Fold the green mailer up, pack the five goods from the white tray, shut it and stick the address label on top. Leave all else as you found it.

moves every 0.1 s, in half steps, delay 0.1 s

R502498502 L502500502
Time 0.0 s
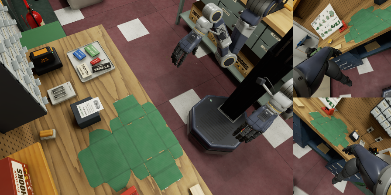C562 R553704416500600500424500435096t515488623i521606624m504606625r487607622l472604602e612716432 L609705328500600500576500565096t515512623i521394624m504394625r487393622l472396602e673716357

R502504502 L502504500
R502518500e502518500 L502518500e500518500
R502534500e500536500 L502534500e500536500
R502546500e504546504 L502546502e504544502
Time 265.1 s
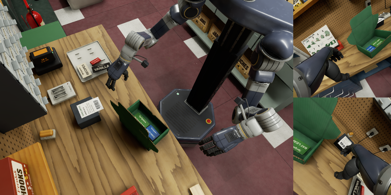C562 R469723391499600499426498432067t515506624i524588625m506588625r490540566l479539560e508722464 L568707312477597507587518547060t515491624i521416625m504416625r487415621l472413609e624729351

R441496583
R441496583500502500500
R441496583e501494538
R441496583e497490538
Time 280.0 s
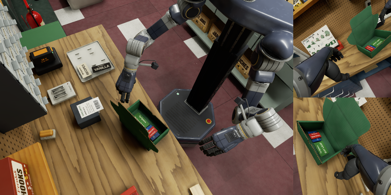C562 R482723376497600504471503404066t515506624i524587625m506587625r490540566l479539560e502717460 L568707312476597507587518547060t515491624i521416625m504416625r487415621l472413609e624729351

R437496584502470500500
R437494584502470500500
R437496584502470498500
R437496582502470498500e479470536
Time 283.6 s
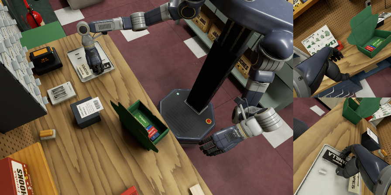C562 R436752434497600506543506410044t515517624i524576626m506576625r490540566l478539560e494706479 L568707312477597507587518547060t515491624i521416625m504416625r487415621l472413609e624729351

hold
hold
R504498498
hold
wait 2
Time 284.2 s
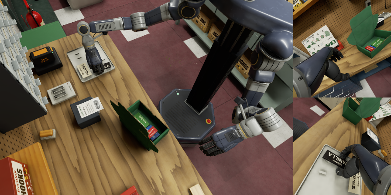C562 R437752433497600506543506410044t515517624i524576626m506576625r490540566l478539560e494706479 L568707312477597507587518547060t515491624i521416625m504416625r487415621l472413609e624729351

R502500500t500505500i500495500m500496500
hold
Rt500505500i500495500m500496500
Rt500504500i500494500m500496500
Rt500504500m500496500
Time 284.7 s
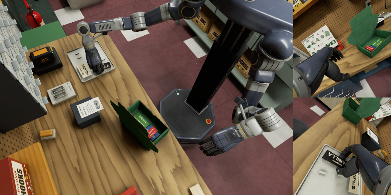C562 R437752433497600506543506410035t515522624i524571626m506572625r490540566l478539560e494706479 L568707312477597507587518547060t515491624i521416625m504416625r487415621l472413609e624729351

Rt500499500i500499500m500496501
Rt500502499i500498499m501500500
R502500502t501507499i499496499m500499499r500500499l501500498
Rt501513498i499494499m500497499r500500497
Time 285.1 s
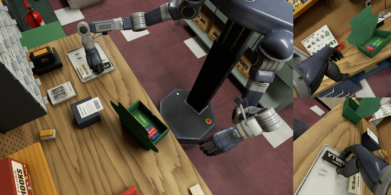C562 R437752433497600506543506410033t515521624i524569626m506569626r490540566l478539560e494706479 L568707312477597507587518547060t515491624i521416625m504416625r487415621l472413609e624729351

Rt501513498i499494499m499496499l501500497
Ri499493499m500495499r500500497
R504494500i499492498m500495498r500500497l501500497
R504490500r500500497
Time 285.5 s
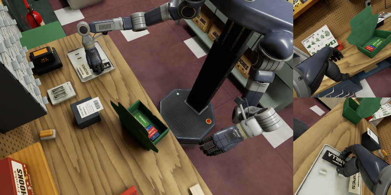C562 R437752434497600506543506410031t515523624i523569626m506570625r490540563l479539557e494706479 L568707312477597507587518547060t515491624i521416625m504416625r487415621l472413609e624729351

R502486502r500500497l500500498
R502482502r500500497l500500498
R502478500
R502474500t501512497r500501497l500501498
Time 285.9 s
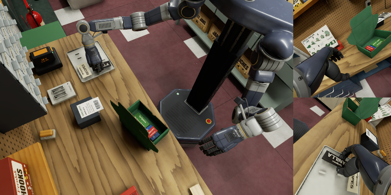C562 R437749434497600506543506410030t515523625i523568625m506569625r490540559l479540554e494705479 L568707312477597507587518547060t515491624i521416625m504416625r487415621l472413609e624729351

R502466500
R502460500
R502454500i500494499r499501499l500501499
R502456502
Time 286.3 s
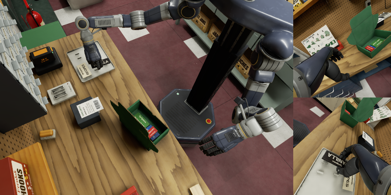C562 R437743433497600506543506410030t515523624i523568625m506569625r490541557l479541552e493704480 L568707312477597507587518547060t515491624i521416625m504416625r487415621l472413609e624729351

R502472502
Rr500502499l500501499
hold
hold
R508466495500502500500
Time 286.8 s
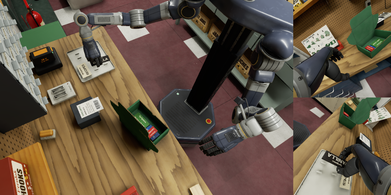C562 R437737434497600506543506410031t515523624i524569626m506569625r490543556l478542551e492702480 L568707312477597507587518547060t515491624i521416625m504416625r487415621l472413609e624729351

R515436485500506500500e493486507
R531436461498516500500
R549454439498528500500
R560476424498534500500
